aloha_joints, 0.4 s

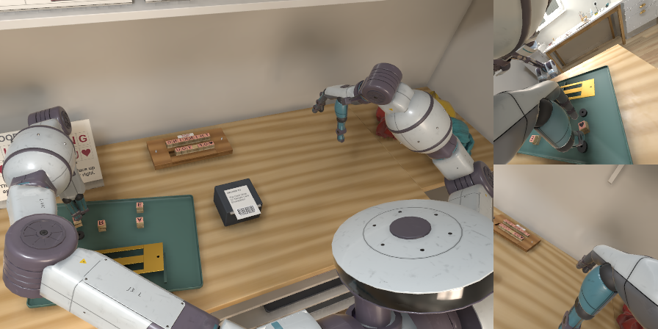R joints 107 55 -40 117 -116 101 -135, 720 -282 246, 0 0 -100, 100 0 0, 119, tips 21 -14 152, 30 130 154, 6 130 155. L joints 140 48 -118 61 121 -114 -155, 757 502 65, 0 1 -100, 97 23 0, 16, tips 21 -33 153, 23 -83 155, 9 -54 93. Torso joints 277. Base. Camera -13 418 1018, 60 -35 -72, -39 -91 12
[2.452, 0.831, -2.054, 1.062, 2.117, -1.997, -2.712, 0.13, 0.021, -0.033, 0.153, 0.023, -0.083, 0.155, 0.009, -0.054, 0.093, 1.866, 0.964, -0.703, 2.037, -2.028, 1.768, -2.350, 1.00, 0.021, -0.014, 0.152, 0.030, 0.130, 0.154, 0.006, 0.130, 0.155, 0.277, 0.000, 0.000, 0.000]

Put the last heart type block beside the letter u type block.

[2.445, 0.843, -2.052, 1.077, 2.112, -1.987, -2.709, 0.13, 0.021, -0.032, 0.154, 0.023, -0.083, 0.155, 0.009, -0.054, 0.092, 1.867, 0.963, -0.703, 2.037, -2.029, 1.768, -2.349, 1.00, 0.021, -0.014, 0.152, 0.030, 0.130, 0.154, 0.006, 0.130, 0.155, 0.277, 0.000, 0.000, 0.000]
